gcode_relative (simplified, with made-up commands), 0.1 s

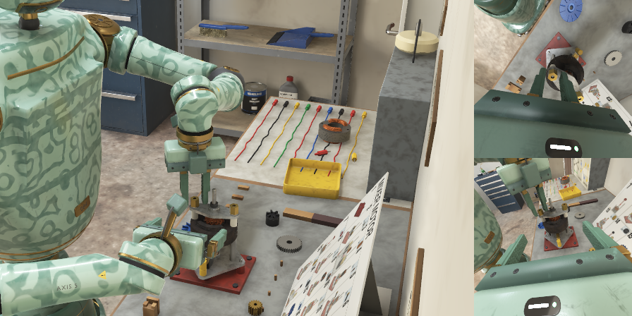R 455 -135 192, -4 95 -30, 100 4 0, 110. L 408 10 167, 0 -1 -100, 86 52 -1, 28. Base. Camera 818 -995 823, -27 84 -46, 95 32 2

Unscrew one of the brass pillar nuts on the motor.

T2 G91 G1 X0.0 Y0.0 Z0.0 A0.0 B0.0 C0.0 S0.0
